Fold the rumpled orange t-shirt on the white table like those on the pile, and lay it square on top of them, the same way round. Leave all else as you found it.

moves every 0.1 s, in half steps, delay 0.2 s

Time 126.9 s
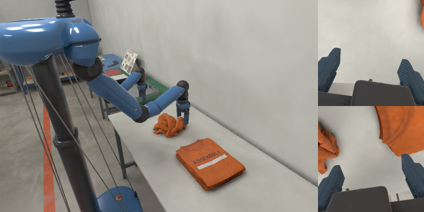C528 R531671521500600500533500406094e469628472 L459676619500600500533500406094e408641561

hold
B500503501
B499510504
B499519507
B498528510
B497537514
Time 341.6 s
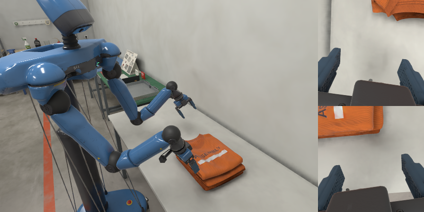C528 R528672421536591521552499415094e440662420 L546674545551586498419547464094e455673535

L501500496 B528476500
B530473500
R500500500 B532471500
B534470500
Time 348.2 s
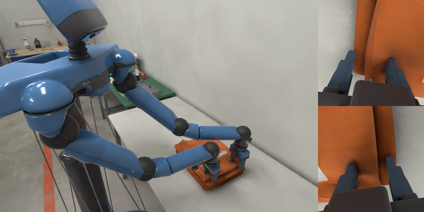C528 R559711438511597521544515411048e477652399 L600711456502600507455494589050e520648466

R497506505 L498506507
R497506505498500501493 L497506505498500501493
R497506505 L497506505
R497506503498500501493 L497506505499500498493
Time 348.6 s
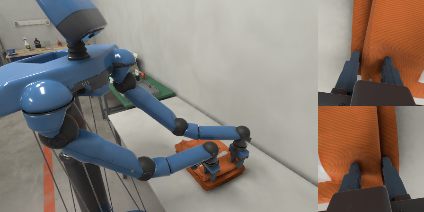C528 R558710439511597522544515412032e477652399 L599711457502600508455494589032e520648467

R497506505 L496506507
R497506505498500501493 L497506505498500501494
R495506505 L498506507
R495506505498500501492 L496506507500500500492
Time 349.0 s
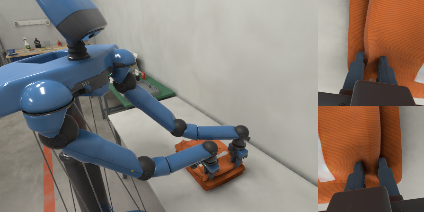C528 R557710440511597522544515411020e476652400 L599710458503600508455495589020e519650467

R496506507 L496506507
R495508510500500500494 L496508509501500502494
R495506510 L495508510
R496508507500498500495 L496508509500500500495
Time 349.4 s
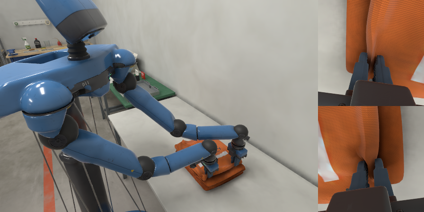C528 R557710441511597521544514411011e476652400 L598710459503600507456495589011e518651468

R497510505501498502495 L498508509500500500495
hold
hold
R499510504
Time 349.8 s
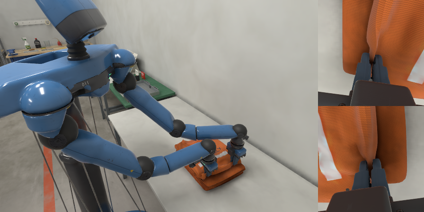C528 R556710442511597521544514412008e475652400 L597710460503600507456495589008e517652468

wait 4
R499504502 L503504503
R500500500 L504498501
R502498499 L504496501
R502496499 L504494501
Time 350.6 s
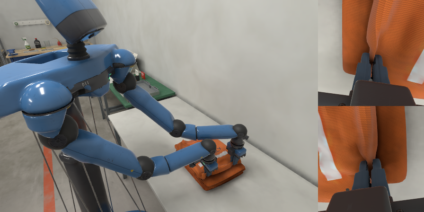C528 R556709442511597521545514412008e476652400 L597710460503600507456495589008e517652469

R499496498
L500498500
L500500500
hold
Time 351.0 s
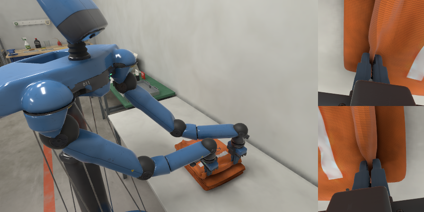C528 R557708442511597521545514412008e476652400 L598709460503600507456495589007e518651468

hold
hold
R500502500
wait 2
R499500498 L502500499501500502500
R501500496502502501500 L503500497503500503500
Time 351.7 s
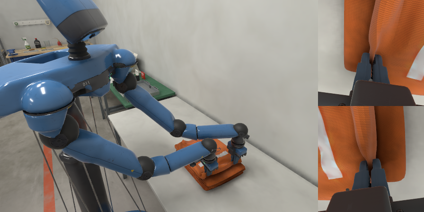C528 R557708441511597521544515412008e476652400 L598709460503600507456495589007e517651468

R504500493505502503500 L505500495507500502500
R505500488507500504500 L504500493507500504500
R507498488507500504500 L504498491507500504500
R507498488507500504500 L504498491507500504500
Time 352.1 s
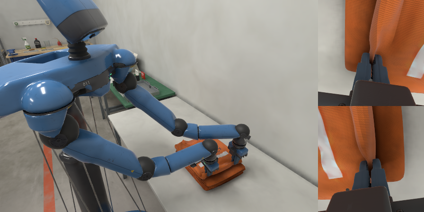C528 R557708440510597524544517412008e476652399 L598708459501599511456491589007e519649467

R505498490507500504500 L504500491507500504500
R505498490507500504500 L504498493507500504500
R504498491507500502500 L503498495507500502500
R502500493504502501500 L503498495504500501500
